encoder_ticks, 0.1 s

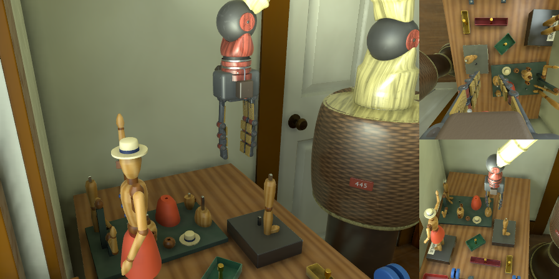R joints 29 12 29 102 1 38 -86, 481 -245 272, 0 1 -100, 84 -54 0, 46. Torso joints 360. Base. Camera 1137 104 577, -79 -50 -36, -54 84 -1
2376,2186,2372,3203,2055,2479,1066,46,360,0,0,2048

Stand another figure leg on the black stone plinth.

2415,2242,2349,3129,2053,2516,1023,47,360,0,0,2048
